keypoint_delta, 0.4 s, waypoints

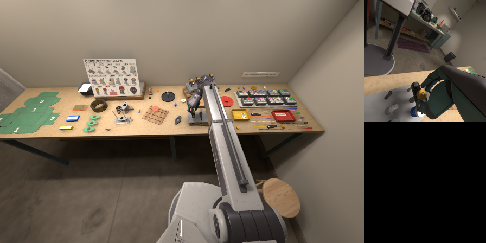R 87 700 591, 0 100 -1, -75 0 -66, 28, tips 15 26 122, 24 69 123, 7 69 122, -8 31 78, -19 32 70. Base. Camera 1678, 0 82 58, 100 0 0

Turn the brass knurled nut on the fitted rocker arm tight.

R499502500493500494507500505t500505500i500497500m500496500r500500500l500500500 B500500500
